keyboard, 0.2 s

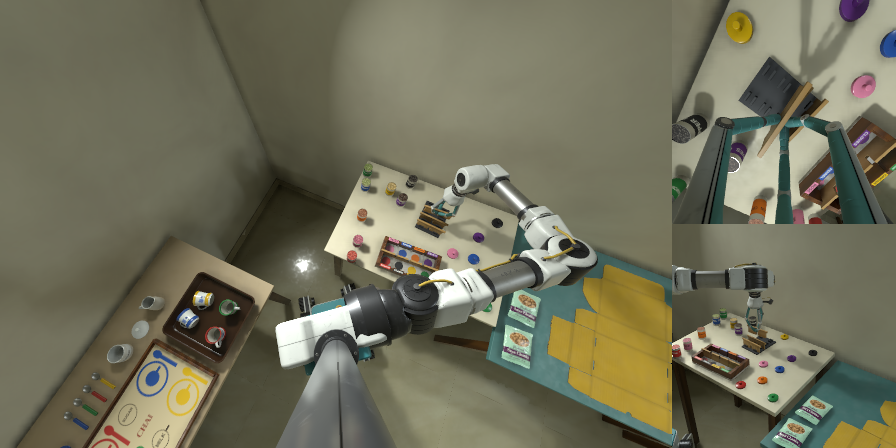R 455 1037 456, 0 100 0, -33 0 -95, 3, tips 0 -11 199, 2 4 198, -6 4 198. Base. Camera 1143, -1 93 36, 100 1 0

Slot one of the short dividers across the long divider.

> a18 r9 s28 q12 x1
